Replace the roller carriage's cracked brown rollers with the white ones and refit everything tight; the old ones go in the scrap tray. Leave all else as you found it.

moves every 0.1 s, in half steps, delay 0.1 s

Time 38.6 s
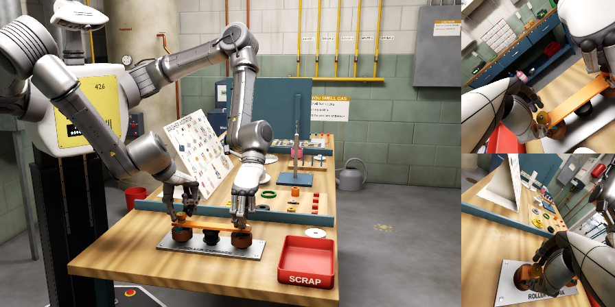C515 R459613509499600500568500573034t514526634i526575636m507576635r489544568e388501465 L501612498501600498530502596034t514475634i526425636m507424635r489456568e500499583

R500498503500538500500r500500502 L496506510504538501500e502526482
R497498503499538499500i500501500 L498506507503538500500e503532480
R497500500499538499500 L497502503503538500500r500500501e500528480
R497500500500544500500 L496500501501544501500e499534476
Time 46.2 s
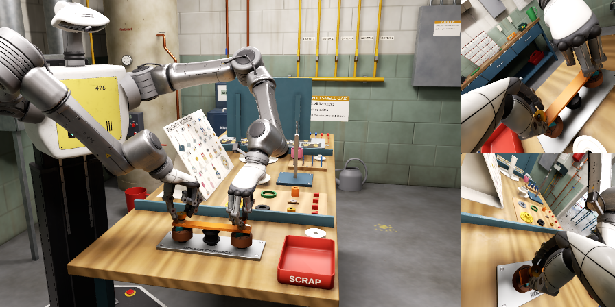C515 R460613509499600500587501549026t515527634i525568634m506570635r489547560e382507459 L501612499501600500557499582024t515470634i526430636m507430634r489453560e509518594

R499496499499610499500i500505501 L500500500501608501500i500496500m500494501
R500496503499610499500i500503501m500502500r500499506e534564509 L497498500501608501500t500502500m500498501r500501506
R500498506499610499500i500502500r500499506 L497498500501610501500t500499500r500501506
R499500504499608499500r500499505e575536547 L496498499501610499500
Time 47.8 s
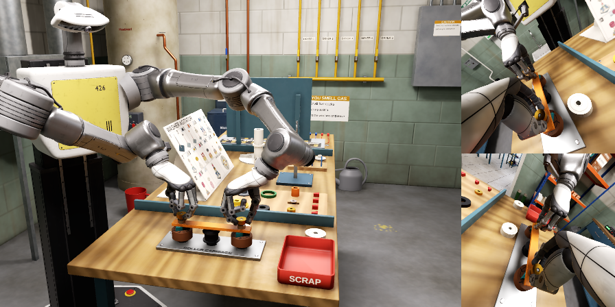C515 R460613510499600499590501457018t516533634i525566635m507568634r489544568e386531457 L501613499501600501600499500018t516467634i526432635m506434634r489457567e499534567

R497498497501390499500t502524492r500500497 L496496504497390500500t502475491r500499497
R497498497503390500500t502524492r500501497e479428498 L496496504497390500500t502475491r500499497
R497498497503392500500t502524492i498490497r500501497 L496496504499392501500t502475491r500499497
R500498500503392500500t502524492r500501497 L496496504497392503500t502475491
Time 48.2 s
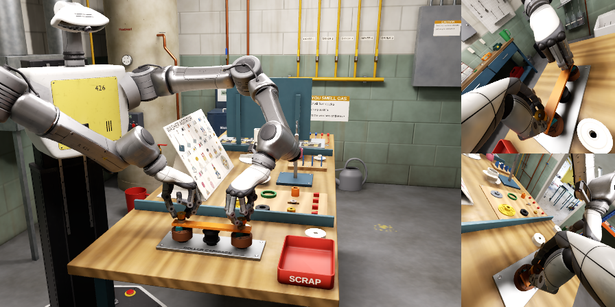C515 R459613510499600499594501534018t516533634i525565635m507568635r489544564e376521452 L501613499501600501571498571018t516467634i525432635m506434634r489456563e508525588

R501498499503392497500t502524492e612366622 L493496504497392500500t501475491r500499498
R504494496503394497500t502525491i499492497r500501498 L490496501497392500500t501475491
R502494493500416500500t501514496i500497499m499496498r500501500e586470592 L492496500497416500500t500487496i499506498m500505498
R500496494499458501500t500501500i500501500m500501500r500500501 L493496501499458499500t500499500i501500500m500501500r500501501
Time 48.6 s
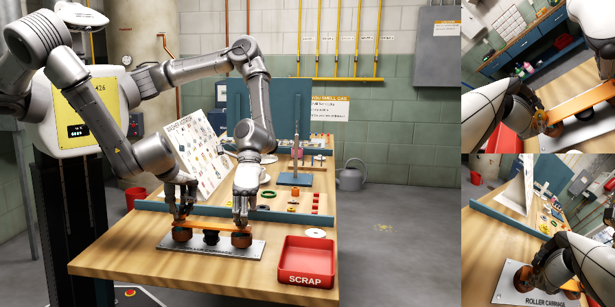C515 R459613509500600501545499589018t515531634i525564635m507567634r489546561e393497472 L501613499500600500502500600018t516468634i525432635m506434635r489455561e506509592

R501496496499512501500m500501500e489512483 L490496498501512499500t500501500i500499500m500500499
R503496500500564500500t500499500i499500500r500499501 L492496500501564499500m500499500
R503498503500598500500i499500500m500501500 L497498503500596500500t500499499i500499500e537606539
R497500503500608500500t500500499 L503498503500608500500t500500499i500498500m500500499
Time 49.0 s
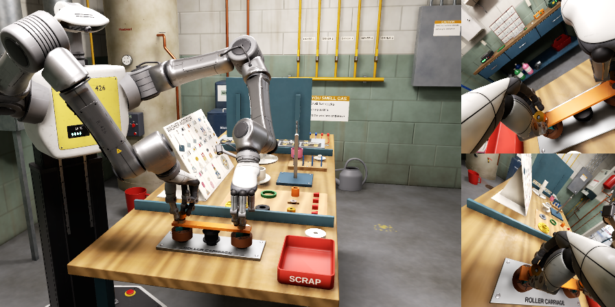C515 R460613509500600500561500579023t515529635i525567635m507569635r489545562e392498470 L500613499501600500521499598023t515470634i525431635m506431635r489456562e506509592

R493498498500608500500t500498499i500505500m500505500 L500498500499610501500t499504500i500495500m500496499
R493496496499608499500t500498499i501508500m500505500r500499504e446630441 L499498499501608501500t499505500i500495500m501494499r500501505
R499496499499610499500t500498500r500499506e496594482 L499498501501608501500m501494500r500501506
R501496504499610499500r500499506 L499498501500608500500t500501500m501497501r500501506
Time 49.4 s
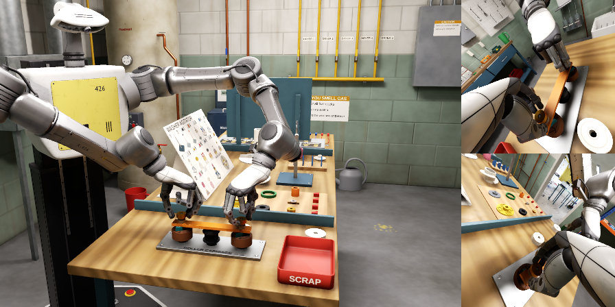C515 R459613509498600500599501513031t515526634i525572635m507574635r489544565e375521452 L501612499501600500584500554031t515474634i525426635m506426634r489456564e508526589

R501498504497610497500i500502500m500501500r500500505e562550532 L499498501500608500500i500499500r500500505
R500502503497608497500r500500503 L497502500503608500500
R500498503499608499500t501504500i500497500m500497500r500500502e581528553 L496498499503608497500t500497500i500502500m500502500
R500496503499608501500t501506500i500496500m500496500 L494494497503608497500t501494500i500506500m500505500r500500501
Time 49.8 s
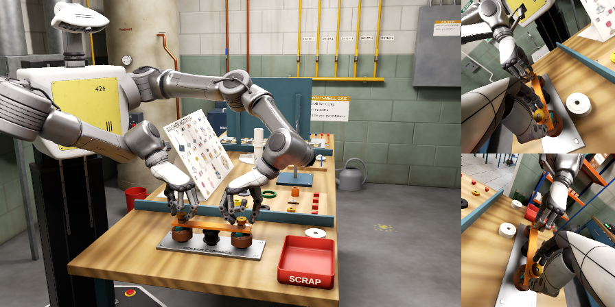C515 R460613509500600501579501438033t514526634i525575635m507575635r489544571e385532457 L501613499499600499598501478033t515474634i525425635m507424635r489457570e499535568

R499498504496586501500t501504500i500496500m500496500 L494494500503584497500t501496500i500508500
R497500506496544501500t500500501i500496500m500496500 L494496500503544497500t500497500i500504500m500505500
Rt500498500i500496500m500496500 Lt500502500m500505500
Rt500499500i500498500m500499500 L496498501t500501500m499500500
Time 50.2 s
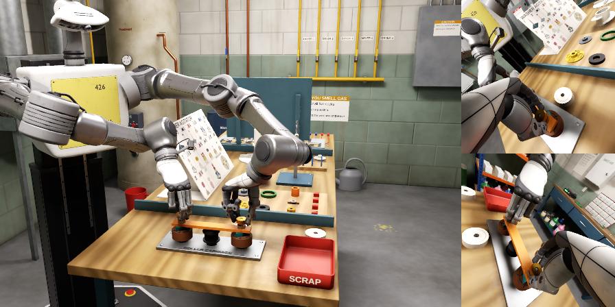C515 R460612509500600500541500409024t515529634i525570635m507570635r489543571e396537465 L501612499499600500576500435023t515470634i526430635m507430635r489457571e489538554

Rt501510498i499497499m499497499r500500499 Lt501491498i499505499m500503498r500500499
R499500501500498500500t502520495i499493498m499492497r500500497 Lt502481494i499510497m500507496r500500497
R499498501500468500500t502525492i499489496m499489495 L497498503499468499500t502476492i498513496m500510496
R499498501500426500500t502522492i499489496m500489495r500500497e454472461 L497498503499426499500t502479493r500500497
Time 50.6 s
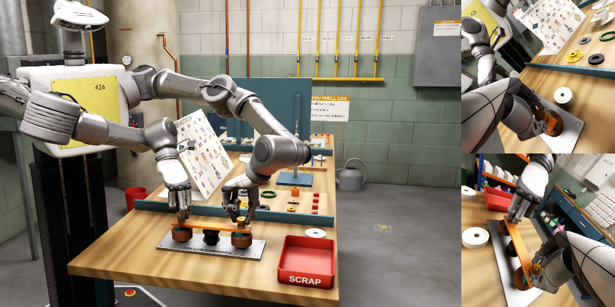C515 R460612509499600500543500410019t516533634i525568635m506569635r489544569e397537466 L501612499500600500577500436019t516467633i526431635m507432634r489457569e489538554

R497498500501400499500t502523492i498488496m500488495r500500497 L497498506500398500500t501480494r500500497
R497498500501392499500t502523492i498489497r500500497e419468445 L497498506499390501500t502478493i498513496r500500497e565480593
R497498500501390499500t502523492r500500497 L497498506499390501500t502478492r500500497
R497498500501390499500t502523492r500501497 L497496506499390501500t502477492r500499497
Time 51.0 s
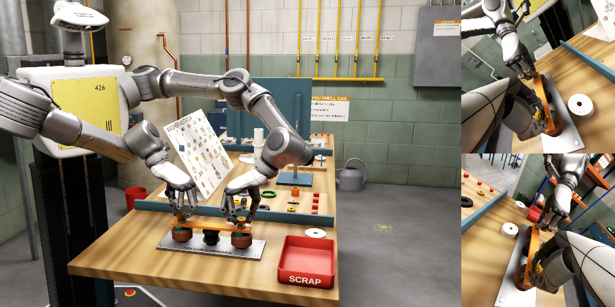C515 R460613509499600500591501459018t516533634i525566635m507568634r489544565e385531457 L501613499501600500600499503018t516467633i525432635m507433634r489457565e500534569

R499498499501390499500t502524492i498490497r500501497e450452476 L496498504499390501500t502477492r500499497
R497498500501390499500t502524492r500501497 L496498504496390501500t502477492r500499497
R497500500503390500500t502524492r500501498 L496496504496390501500t502477492r500499498
R500500500503390500500t501524492 L494498503499390501500t502477492
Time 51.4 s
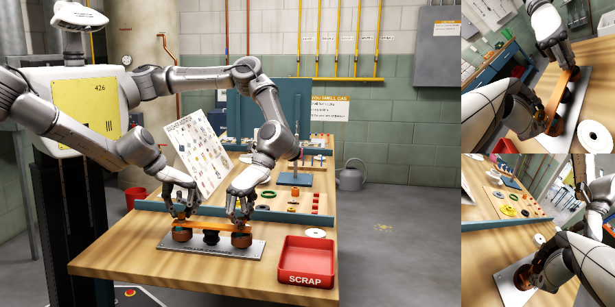C515 R459613509499600499593501536018t516533634i525566635m507568634r489545562e376520452 L501612499501600501568499573018t516467633i525432635m507433634r489455562e509526589

R501498499503390497500t501524491i499491497r500502499e619364632 L491498503499390501500t502477492r500498499
R503494497501392499500t501522492i499493497m500491497 L490498501497392500500t501479493i499511497m500507498
R500494494500422503500t501512497i500498499m500497499r499500500e578476584 L493498501497424500500t501490498i499505499m500503499r499500500
R500496494t500501500i500501500m500501500r500499501 Lt500499500i500499500m500500499r500501501
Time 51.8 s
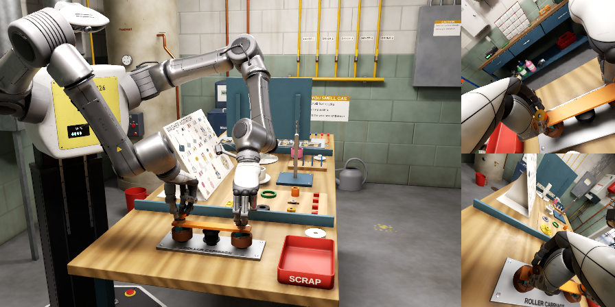C515 R459613509500600500542500591018t515531634i525564634m507567634r489547560e394496473 L501612499500600500499500600019t516468634i526432635m507433634r489454560e506508592

R500498497500524500500i500501501m500501500e478516468 L490500498501524499500t500501500m500500499
R503498500499574499500t500500499i499501500m500501499 L492500500501574499500i500499500m500499500e537592542
R501500504501602499500t500500499 L497498503500600500500t500499499
R496500501500608500500t500500499i499501500m500502500 L501498504499606501500t500501500i500498500m500499500
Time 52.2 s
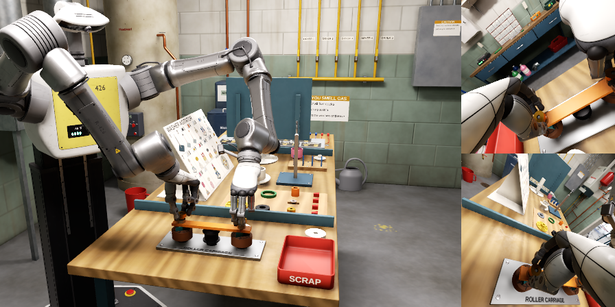C515 R460613509500600500565500576023t515529634i525567635m507569634r489546561e391498470 L500613499500600501526499597023t515470634i525431635m507431634r489455561e507511593

R493498498500608500500t500499500i500506500m500505501r500499501e416642409 L501498501499608501500t499504500i500495500m500496500r500501501
R494496497499608499500t500499500i501507500m500505501r500498505 L499498499500610500500i500495500m500494500r500502505
R499496501499610499500i501506500m500504501r500499506e502596487 L497498500500608500500i500496500r500501506
R500496503499610499500r500499506e538564513 L497498500501608501500i500498500m500498501r500501506e456544385
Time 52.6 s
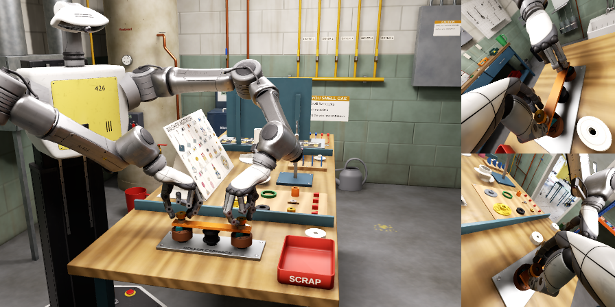C515 R459613509498600500600501509030t515527634i525573635m507574635r489544565e375522452 L501612499501600499587500550031t515474634i525426635m507426635r489456564e509528589

R501498504497608497500r500500505 L497498500503608500500r500500505
R500498503497608497500t500501500i500501500r500499504e577532545 L497496497501608499500i500501500m500500501r500500504
R499502504497608500500t501505500i500497500m500496500r500500502 L496500499501608499500t501496500i500504500m500503500
R500498503497608500500i500494500m500495500r500500501e581532561 L496496499503608497500t501494501i500505500m500505500
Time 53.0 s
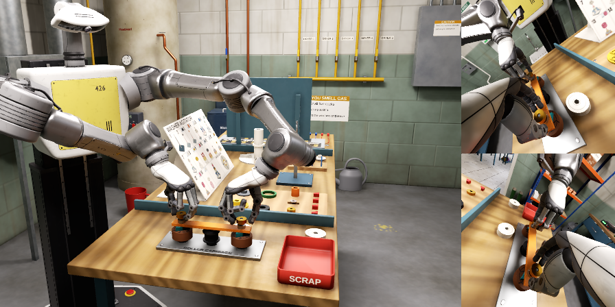C515 R460612509500600501576501435032t515527634i525575635m507575635r489543571e386533457 L501613499499600499597500475032t515474634i526426635m507425636r489456571e499536568

R499498504497576500500m500495500 L494494500503578497500t501496501i500505500m500506500
R499498504497532500500t500499500m500495500 Lt501496500i500505500m500505500
Ri500497500 Lt500498499i500501499m500501499
R500500503499498501500t500507499i500498500m500497499r500500499 L496498501501496499500t501489497i499505499m500504498r500500498
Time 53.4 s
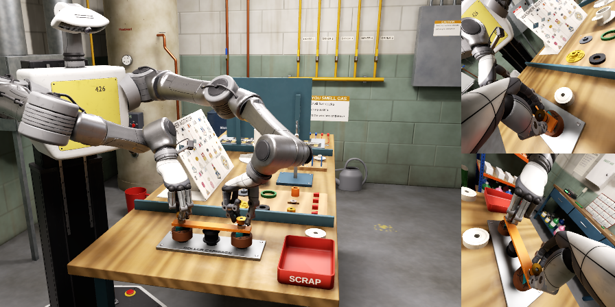C515 R460612509500600500542500409024t515529634i525569635m507569636r489543571e396537465 L501612499499600500577500436022t515469635i526431636m507431636r489456571e489538555

R497500503499466501500t501516496i499495499m500494497r500500497 L496498501501466499500t502479493i498509497m500508496r500500497
R497500503500426500500t502524493i499491497m499490495e453478459 L496498504500426497500t502475491i498512496m499511495r500500497
R496498501501400499500t502522492i498490496m499488495r500500497 L497498506499400499500t502477492i498512496m499510496r500500497
R497496500501392499500t502522492r500500497e419470445 L497498506499392501500t502476492i498512496r500500497e563478592
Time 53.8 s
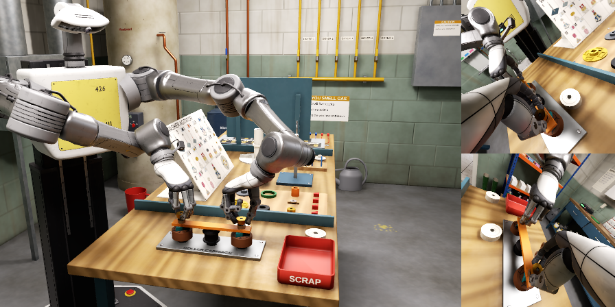C515 R460613509500600500570500428019t516533634i525566635m506568635r489544569e392535462 L501613499501600500594499466018t516467634i525432635m506433634r489456568e493538559

R497498500500390500500t501521492r500500497 L496496504499392501500t502476491m500508497r500500497
R496498499501390499500t501522493r500500497e431462463 L496496504499390501500t502475491r500500497
R496496499501390499500t501522493i499492498m500490496r500501497 L496498504499390501500t502475491r500499497
R496498499503392500500t501522493r500501497 L496496504496390501500t502476491r500499497
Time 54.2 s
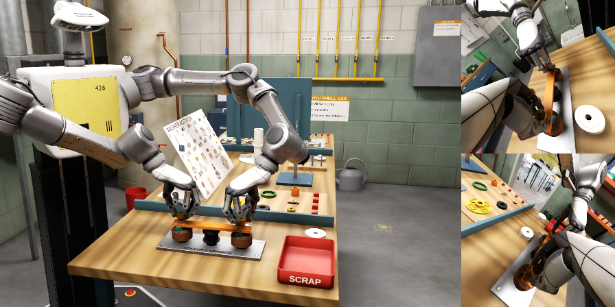C515 R459613509499600499600501499018t516533633i525566634m506568635r489544565e378528453 L501613499501600501591499542018t516467634i525432635m506433634r489456564e505531580

R497498500503392500500t501522493r500501497e530388537 L494496503496392501500t502476491r500499497
R500498500504394499500t501521493i499492497 L493496504497394500500t501476491i499512496r500499498
R501498499503396497500t501522492r500501498e616366630 L491498503499396501500t501475491
R503494497501396499500t501522493i500494498e616420630 L489498500499396501500t501477492m500507497r500499499
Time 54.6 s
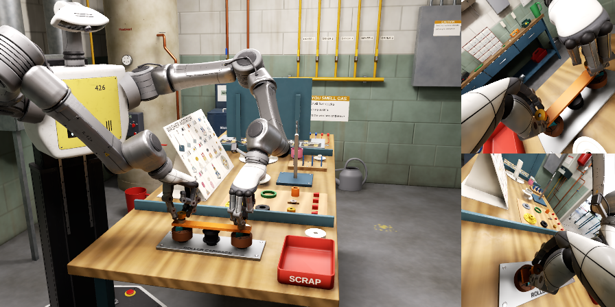C515 R459613510500600500572500569018t515532634i525565634m506567634r489545561e382506459 L501613499501600501536499593018t516467634i525432635m506433634r489455561e509520595

R501494496499420501500t500511497i500498499m500496498e579474585 L492496500497420500500t500489497i499505499m500504499
R500496494500462503500t500501500i500501500m500501500r500499501 L492496500499462499500t500499500i499500500m500501500r500501500
R500496497501518501500i499501500m500501500e485514478 L490498498500518500500t500501500i500499500m500499500r500501501
R501496501500570500500t500499500i499500500m500501500 L492498500501570499500i500499500
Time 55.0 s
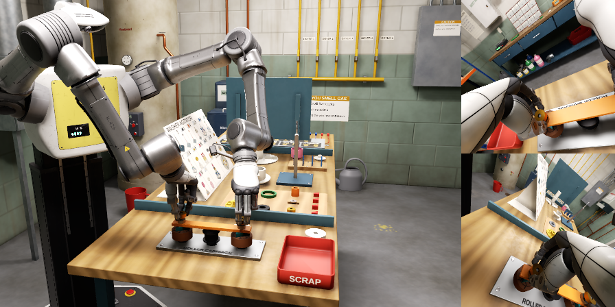C515 R459613509500600500537500593021t515531634i525567634m506569635r489545561e397496476 L501612499500600500493500600021t515469634i525431635m506432635r489455561e503503588

R501498504500600500500i499500500 L500498503500598497500t500499499i500498500m500500499e540620545
R496500501500608500500t500500499i500501500m500502500 L503498503500608500500t500500499i500498500m500500499
R493498498500608500500t500499499i500504500m500504500e413638406 L501498501499608501500t499504500i500495500m500496500r500500501
R494496497499608499500t500499499 L499498499499608501500t499505500m500494500r500501505
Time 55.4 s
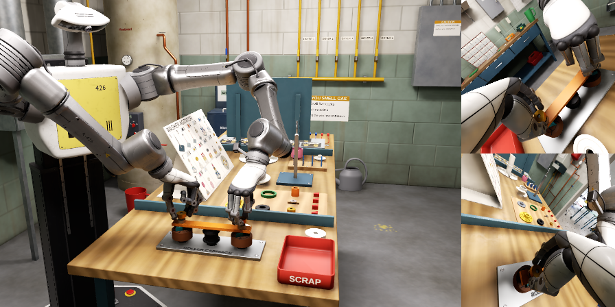C515 R460613509499600500588501548025t515528634i525568634m506570635r489545561e381508458 L501612499501600501559499581024t515470633i525429635m506430634r489455561e510522595

R499496501497610497500t500498500i500503500r500500501e500596486 L497498500501610501500m501495501r500501506
R500496503497610497500 L499496501501610501500t500501500i500498500r500501506e457540383
R500498503499608499500i500501500m500501500r500500501 L499498499500608500500r500501505
R500498503499608499500t500499501i501503501m500501501r500499507e576532544 L497496497501608499500t500500501r500500504
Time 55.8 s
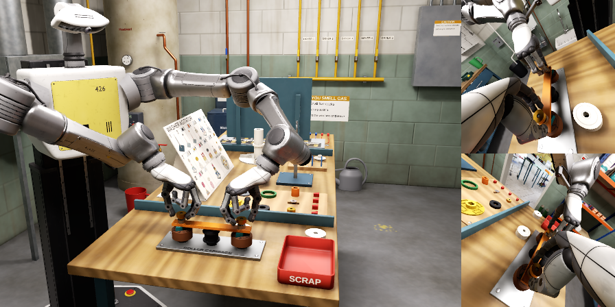C515 R460612509499600501596501471030t515526633i525571634m506573635r489545562e378528453 L501612499500600499599501515033t515474634i525425635m507424635r489456568e505533580

R499502504497610500500t500503501i501500501m500497501r500499509 L494500500503608497500t500497500i500503500m500503500
R500498503497608500500t501506501i501498501e584532561 L494496497503608497500t501496500i500507500m500505500r500500501
R499498504497580500500i500496500m500495500 L496494499503582497500t501495500m500505500
R497498506497538500500t501506500i500495500m500495500 L494494500503540497500m500505500
